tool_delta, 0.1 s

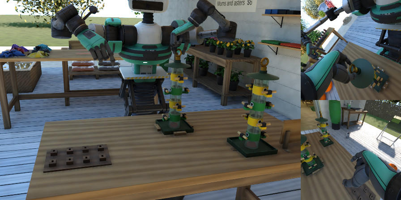R -165 182 1035, 31 90 29, 69 -1 -72, 45, tips 15 6 125, 15 88 126, 7 43 74, -10 40 66, -21 39 59. L 135 163 1239, 0 100 -1, 99 -1 -14, 13, tips 15 -27 125, 15 -67 125, 7 -44 75, -10 -41 66, -22 -39 59. Base. Camera 546, 1 31 95, 100 -3 0

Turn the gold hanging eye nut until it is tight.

R500500500500500500501t500500500i500500500m500500500r500500500l500501499 L500499499501501562498t499499499i500502500r500500499l500500500 B500500500
